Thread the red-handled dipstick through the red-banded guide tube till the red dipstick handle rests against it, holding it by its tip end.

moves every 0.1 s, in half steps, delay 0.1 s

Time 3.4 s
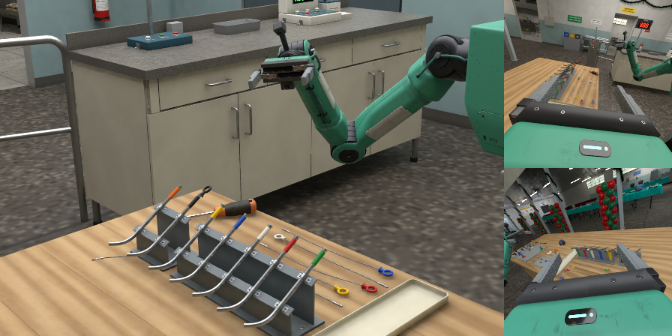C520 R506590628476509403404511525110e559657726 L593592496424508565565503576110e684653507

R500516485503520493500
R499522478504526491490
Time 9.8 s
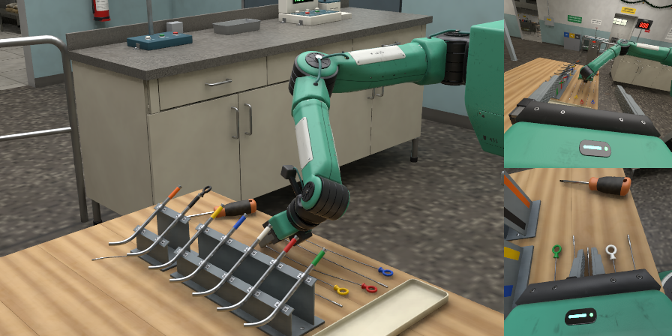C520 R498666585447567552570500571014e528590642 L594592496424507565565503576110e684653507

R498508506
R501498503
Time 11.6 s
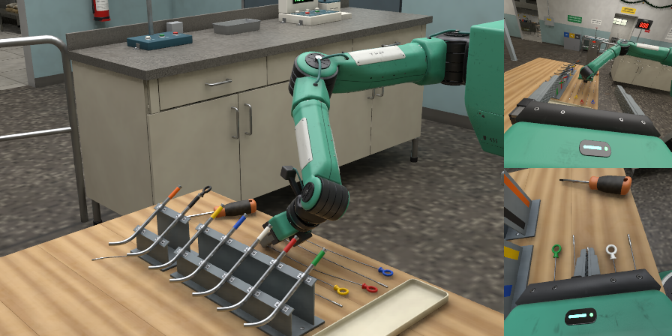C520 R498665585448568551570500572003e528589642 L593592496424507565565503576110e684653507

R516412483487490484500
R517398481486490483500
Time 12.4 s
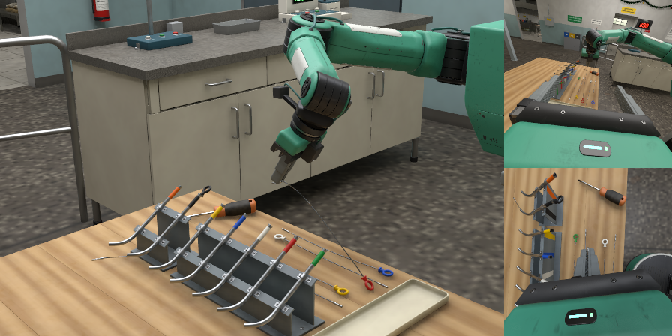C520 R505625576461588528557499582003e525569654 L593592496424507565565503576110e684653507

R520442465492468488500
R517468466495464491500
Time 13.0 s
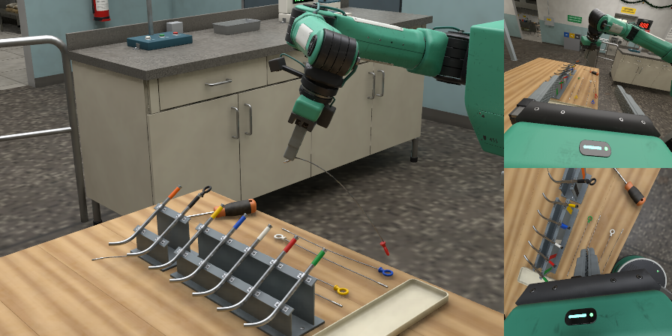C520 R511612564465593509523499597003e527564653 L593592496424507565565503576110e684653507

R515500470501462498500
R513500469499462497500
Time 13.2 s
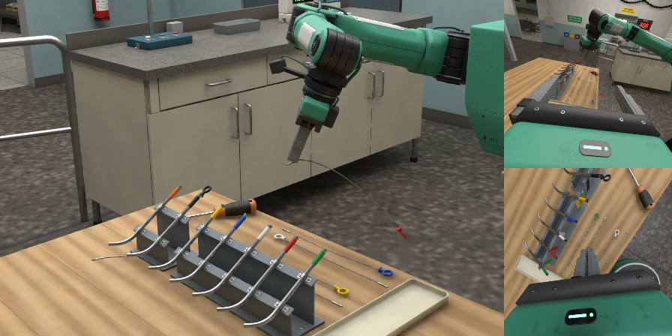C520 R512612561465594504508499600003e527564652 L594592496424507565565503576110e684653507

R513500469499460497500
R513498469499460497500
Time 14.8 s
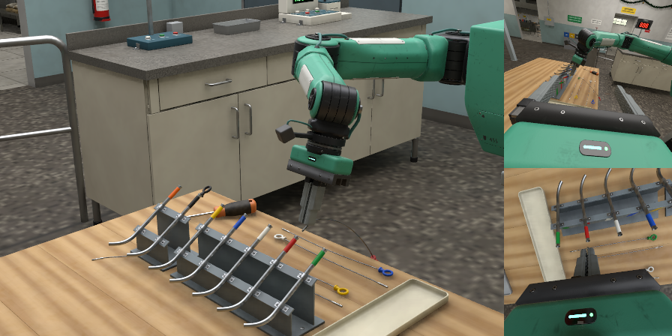C520 R517633535478595480433500574003e529579640 L593592496424507565565503576110e684653507

hold
R499498502
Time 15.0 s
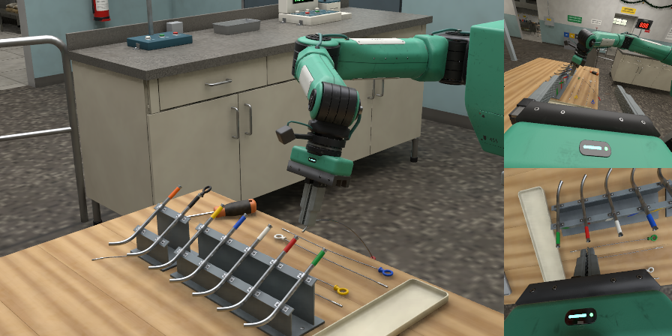C520 R517633535477595480433500574003e529579640 L594592496424507565565503576110e684653507

hold
R501498503
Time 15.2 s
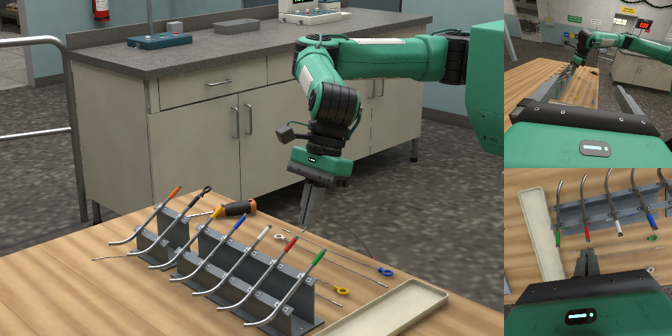C520 R517633535477595480433500574003e529579640 L594592496424507565565503576110e684653507

hold
hold
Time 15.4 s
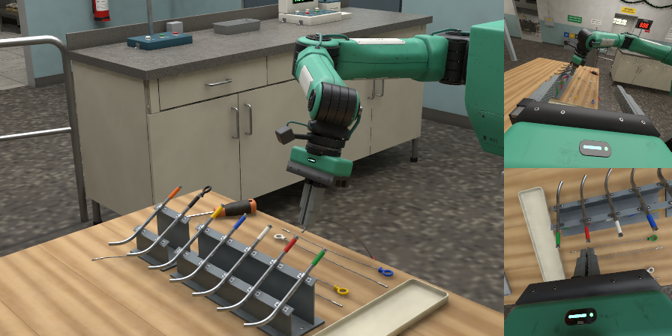C520 R517633535477595480433500574003e529579640 L594592496424507565565503576110e684653507

hold
hold
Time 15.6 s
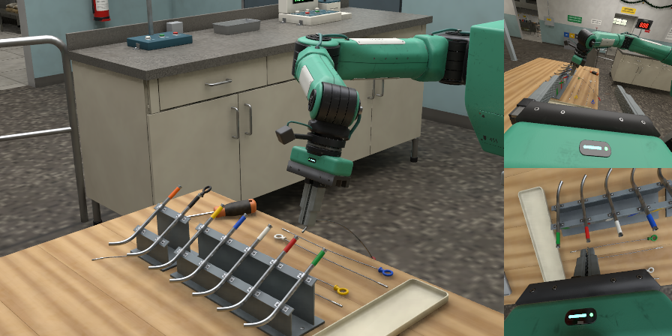C520 R517633535477595480433500574003e529579640 L594592496424507565565503576110e684653507

R499500502
R496502500
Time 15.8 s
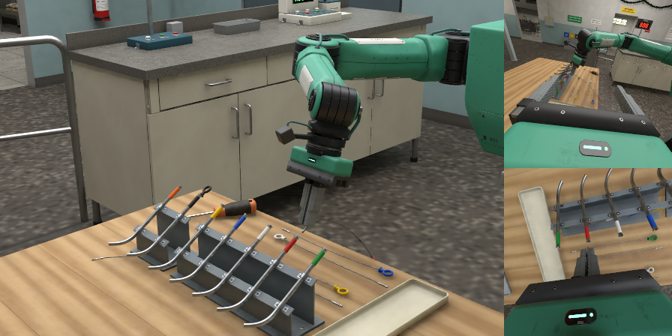C520 R517633535477595480433500574003e529579640 L594592496424507565565503576110e684653507

R494504499
R494504499
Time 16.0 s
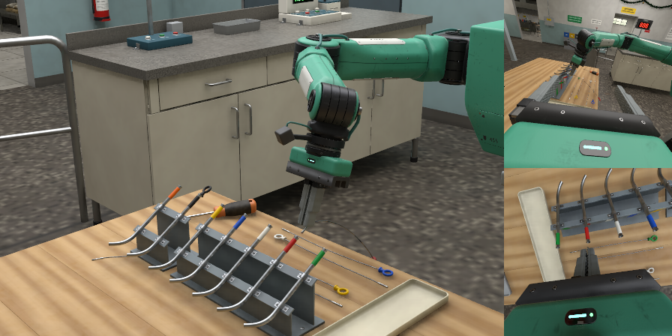C520 R516634535477595480433500574003e529580640 L594592496424507565565503576110e684653507

R494504499
R494504499
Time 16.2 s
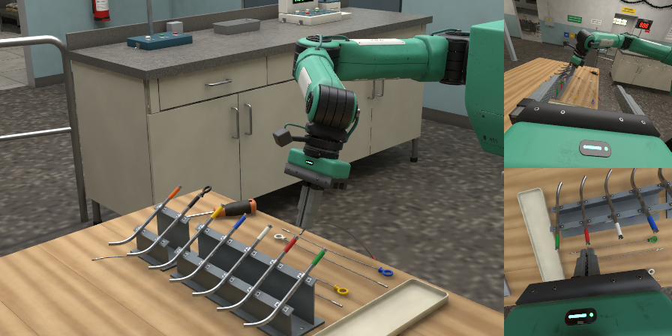C520 R516634534477595480433500574003e529580639 L594592496424507565565503576110e684653507

R494504499
R494504498
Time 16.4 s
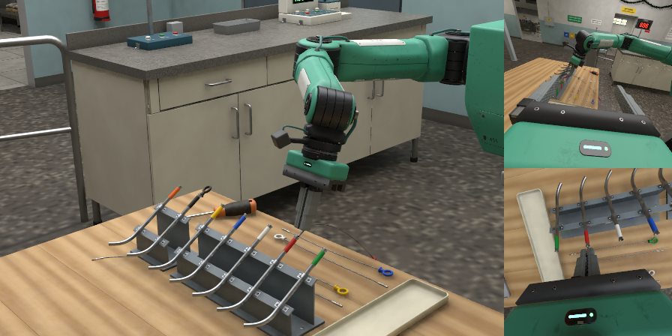C520 R515635534477595480433500574003e530580639 L594592496424507565565503576110e684653507

R494502498
R494502498
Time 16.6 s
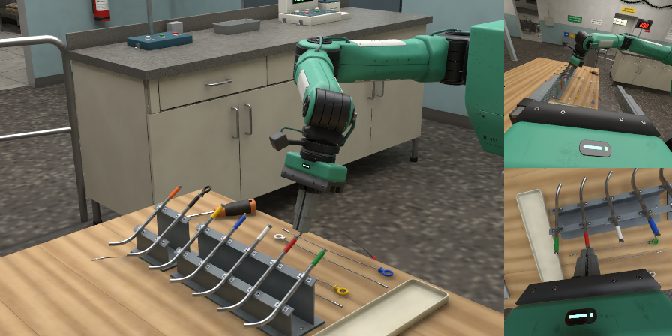C520 R514636533478595480433500574003e530581638 L594592496424507565565503576110e684653507

R494502498
R494504498
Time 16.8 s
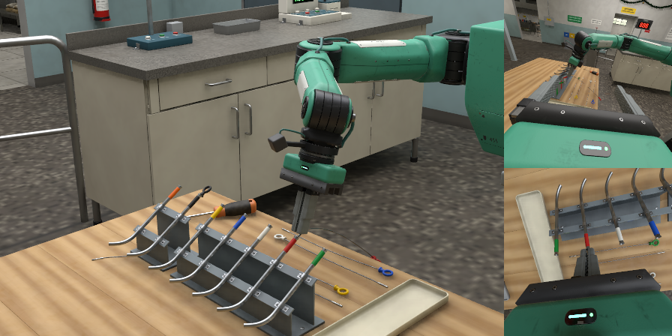C520 R513636533478595480433500574003e530581638 L594592496424507565565503576110e684653507

R494502498
R494502498
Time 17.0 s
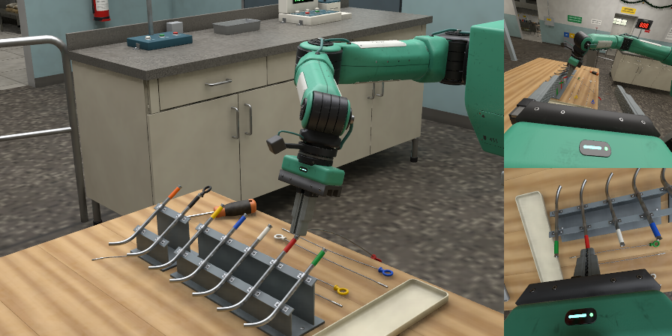C520 R513637532477595480433500574003e530582637 L594592496424507565565503576110e684653507

R496502498
R503498503
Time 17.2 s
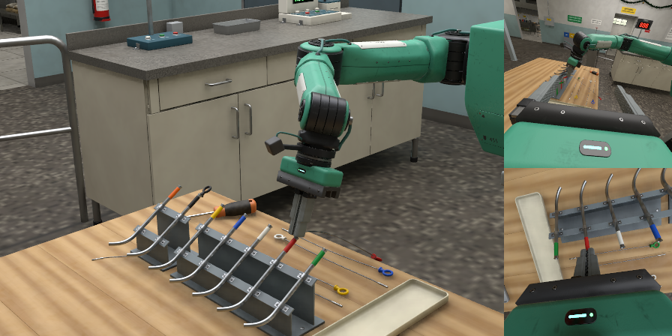C520 R512637532477595480433500574003e531582637 L594592496424507565565503576110e684653507

hold
hold
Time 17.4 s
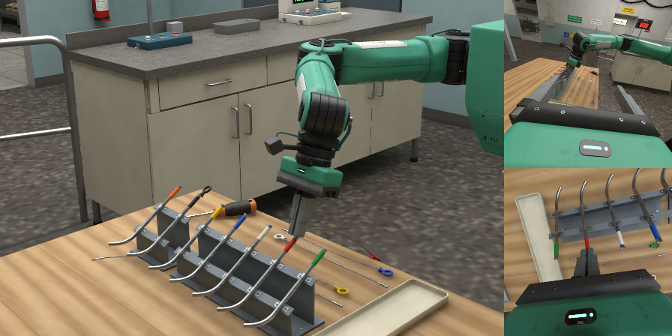C520 R512637532477595480433500574003e531582636 L594592496424507565565503576110e684653507

hold
hold
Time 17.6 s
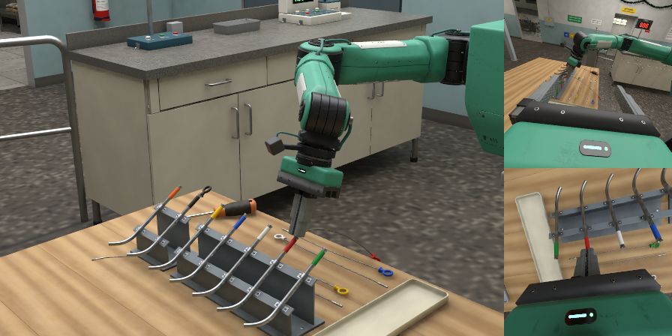C520 R512637532477595480433500574003e531582637 L593592496424507565565503576110e684653507

hold
R499498502488500512500
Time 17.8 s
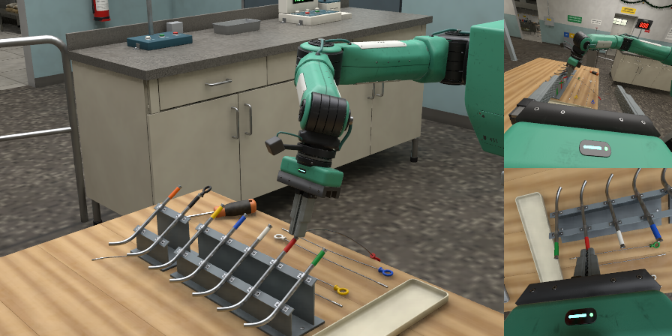C520 R512637532477595480433500574003e531582637 L594592496424507565565503576110e684653507

R499498502479500524500
R500500504475500528500
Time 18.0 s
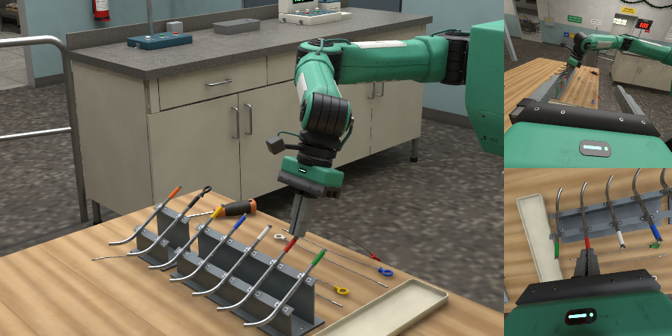C520 R512637532474594477433500574003e530582638 L594592496424507565565503576110e684653507

R501498503474500526500
R499498502474500526500
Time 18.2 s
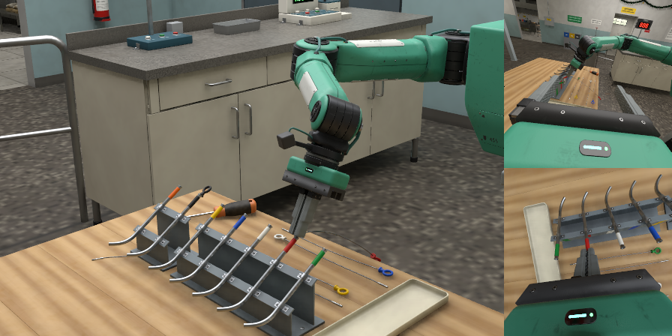C520 R512637532464588468433499574003e528581642 L594592496424507565565503576110e684653507

R499498502476500526500
R501498503475498528500
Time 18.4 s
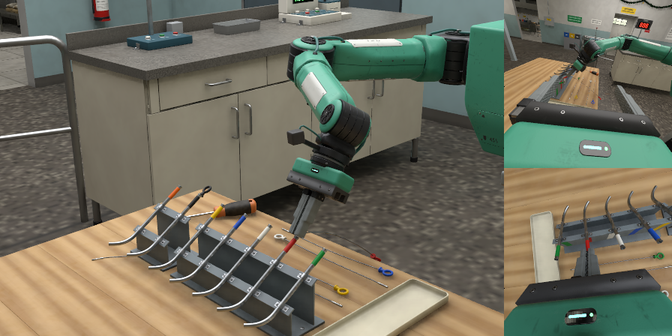C520 R512637532456581460433500574003e526582646 L594592496424507565565503576110e684653507

R501498503476498525500
R502500501485500515500
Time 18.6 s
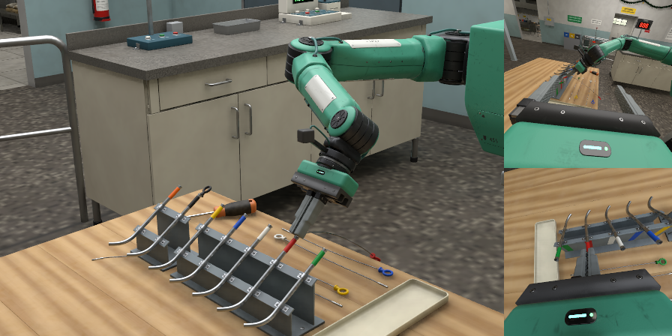C520 R512637532448571453433500574003e525583649 L594592496424507565565503576110e684653507

R501500503
hold
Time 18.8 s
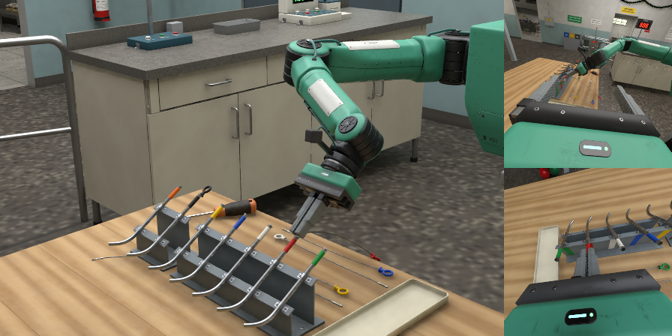C520 R512636532443564448433500574003e525584650 L594592496424507565565503576110e684653507

hold
hold
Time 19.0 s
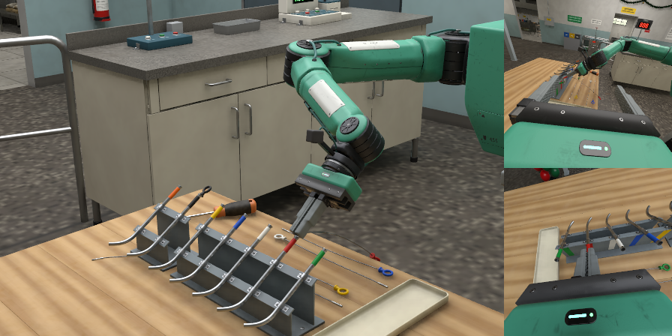C520 R512636532443564448433500574003e525584650 L594592496424507565565503576110e684653507

hold
hold
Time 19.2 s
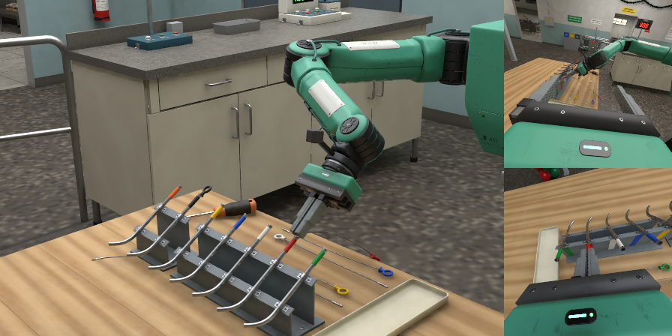C520 R512636532443564448433500574003e525584650 L594592496424507565565503576110e684653507

R500502500501500498515
hold
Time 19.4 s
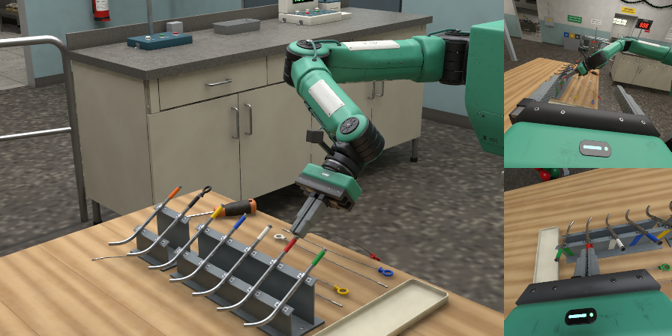C520 R512636532443564448433500574003e525584650 L594592496424507565565503576110e684653507

hold
hold
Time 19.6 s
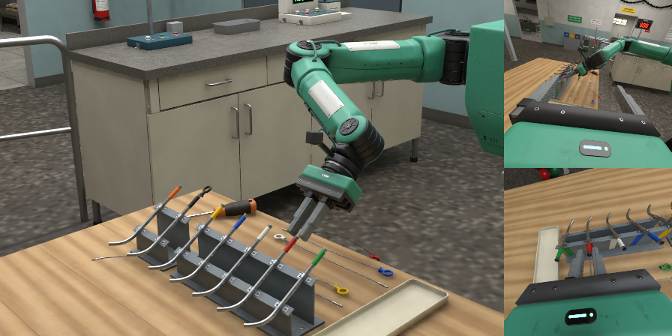C520 R512637531443564449433500574018e525585650 L594592496424507565565503576110e684653507

R500496504
hold
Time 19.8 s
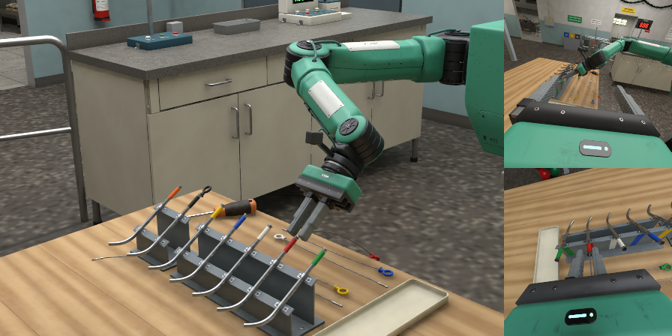C520 R512637531444565449433500574018e525585650 L594592496424507565565503576110e684653507

hold
hold
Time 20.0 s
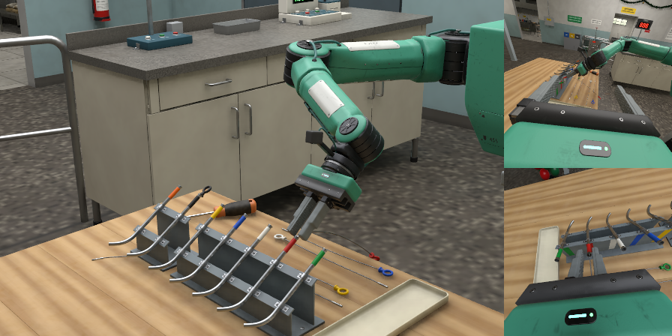C520 R512637531444565449433500574018e525584650 L594592496424507565565503576110e684653507

hold
hold
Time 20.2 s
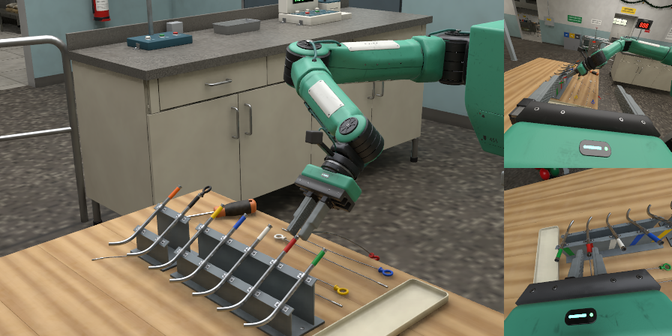C520 R512637531444565449433500574018e525584650 L594592496424507565565503576110e684653507

hold
hold
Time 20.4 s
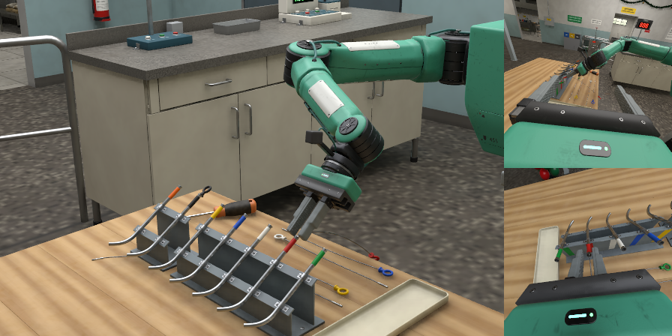C520 R512637531444565449433500574018e525584650 L594592496424507565565503576110e684653507

hold
hold
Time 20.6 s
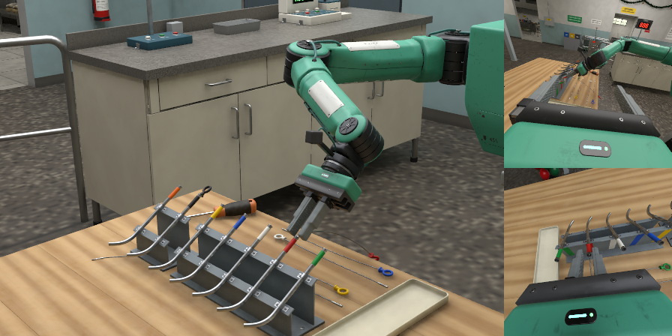C520 R512637531444565449433500574018e525584650 L594592496424507565565503576110e684653507

hold
R521504522499502502500e498498506
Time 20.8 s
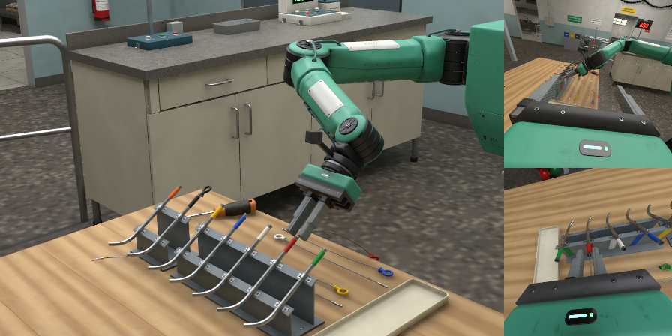C520 R512637531444565449433500574018e525584650 L594592496424507565565503576110e684653507

R538510538497504503496e496502515
R538508538496504505500 Le496502498
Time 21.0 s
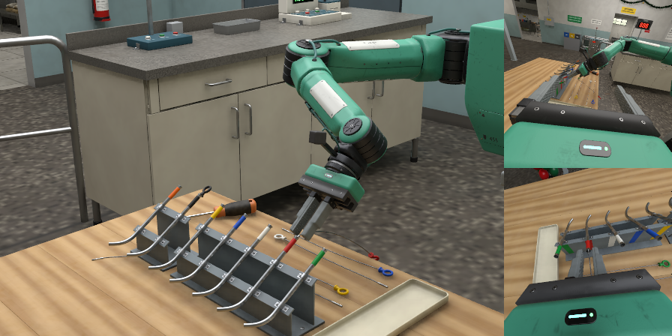C520 R515638534442564449434500575018e524584651 L593592496424507565565503576110e684652507

R526506526498504504500
R512498512
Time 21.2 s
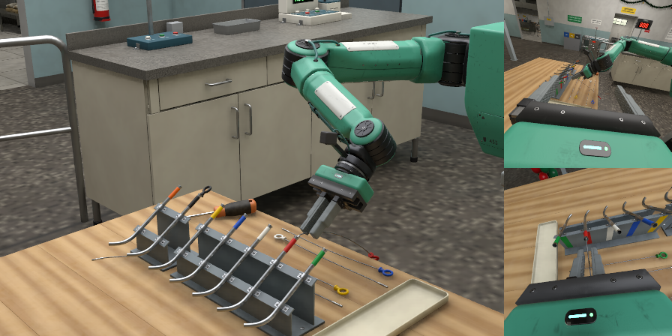C520 R518638537441562449435500576014e524584653 L594592496424507565565503576110e683653507

R504504506
hold
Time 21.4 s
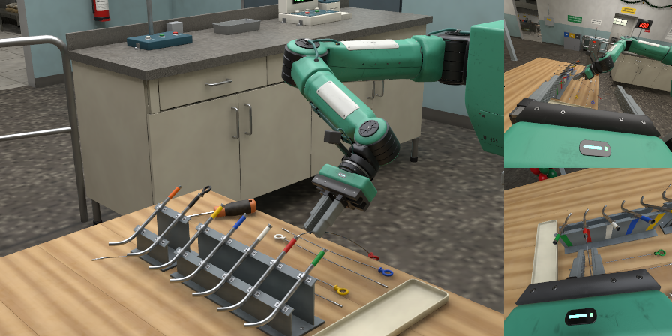C520 R519639538440562449435500576014e524584653 L594592496424507565565503576110e684653507

R501498503500500500486
hold
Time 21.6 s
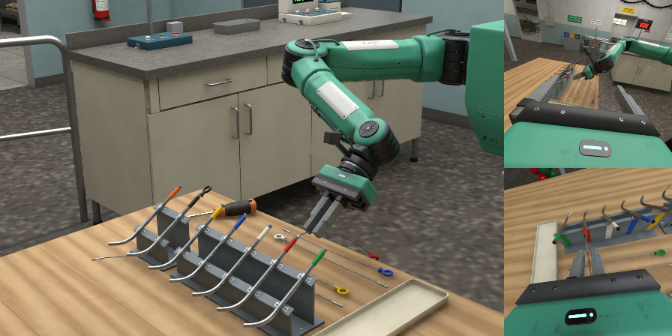C520 R519639538440562449435500576014e524584653 L593592496424507565565503576110e684653507

hold
hold
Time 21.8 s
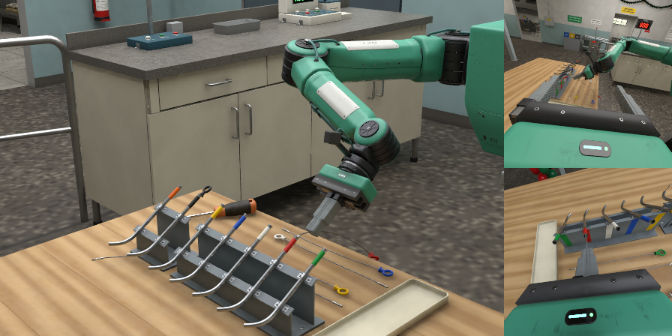C520 R519639538440562449435500576000e524584653 L594592496424507565565503576110e684653507

hold
hold
